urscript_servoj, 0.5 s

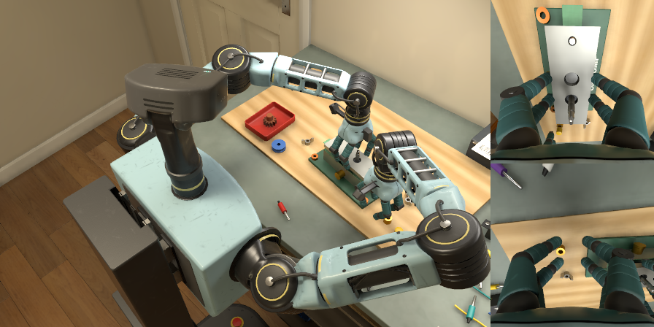R joints 122 42 -124 110 -69 67 153, 446 -149 84, 1 9 -100, 9 99 9, 28, tips 19 -22 131, 19 22 131, -19 22 131, -19 -22 131. L joints 102 7 -104 68 -75 83 54, 525 -2 88, 0 0 -100, 100 -8 0, 52, tips 19 33 130, 19 -35 131, -19 -35 131, -19 33 131. Torso joints 661. Base. Camera -168 -531 1033, 37 56 -75, 77 -63 -9
servoj([2.1235, 0.7342, -2.1661, 1.9257, -1.2074, 1.1761, 2.6617]) # right
rq_move(192) # right
set_thumb([0.019, -0.022, 0.131]) # right
set_index([0.019, 0.022, 0.131]) # right
set_middle([-0.019, 0.022, 0.131]) # right
set_ring([-0.019, -0.022, 0.131]) # right
servoj([1.7764, 0.1252, -1.8112, 1.1934, -1.3052, 1.4491, 0.9485]) # left
rq_move(136) # left
set_thumb([0.019, 0.033, 0.130]) # left
set_index([0.019, -0.035, 0.131]) # left
set_middle([-0.019, -0.035, 0.131]) # left
set_ring([-0.019, 0.033, 0.131]) # left
set_torso([0.661])
set_base([0.000, 0.000, 0.0000])

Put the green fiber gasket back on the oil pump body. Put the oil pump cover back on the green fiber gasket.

rq_move(190) # right
servoj([1.7615, 0.1243, -1.8188, 1.1958, -1.3157, 1.4326, 0.9515]) # left
rq_move(118) # left
set_thumb([0.019, 0.038, 0.131]) # left
set_index([0.019, -0.040, 0.131]) # left
set_middle([-0.019, -0.040, 0.131]) # left
set_ring([-0.019, 0.038, 0.131]) # left
set_base([0.000, 0.000, -0.0005])
